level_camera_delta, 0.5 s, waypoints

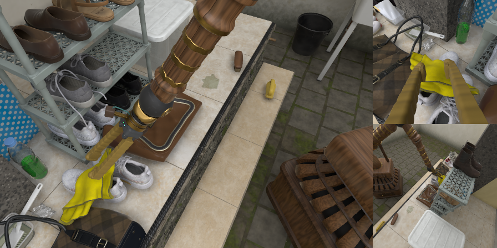R -289 754 399, -67 70 -25, -35 1 94, 47. Camera 930, 1 80 60, 100 -1 0

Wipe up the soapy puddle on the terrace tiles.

R486519488501494500500
